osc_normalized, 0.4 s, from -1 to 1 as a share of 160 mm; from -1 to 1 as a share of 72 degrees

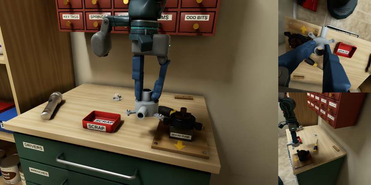R 427 -372 131, 0 1 -100, 40 92 1, 28. Camera 15 -307 284, 93 -13 -34, -13 -99 3

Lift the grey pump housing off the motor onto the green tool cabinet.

[0.031, 0.231, -0.355, 0.000, 0.000, 0.000, 1.00]
